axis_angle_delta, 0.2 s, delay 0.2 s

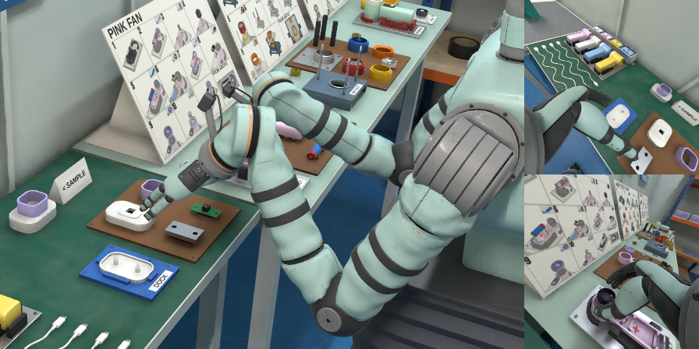R 545 -208 82, 49 10 -86, 16 -99 -2, 41, tips 12 13 105, 20 66 105, 5 67 105. L 486 178 175, 51 -56 -66, -35 -83 43, 81, tips 13 10 103, 18 -89 104, 3 -90 105. Base. Camera -34 1239 897, 29 -82 -50, -92 -38 10

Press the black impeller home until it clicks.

right position: 0.0 0.9 -0.3; rotation: -0.19 0.98 0.02 17.2; gripper: 3.7; thumb: 0.0 0.0 0.0; index: 0.1 -0.1 0.0; middle: 0.1 -0.2 0.0
left position: 0.0 0.0 0.0
base: 0.0 0.0 0.0
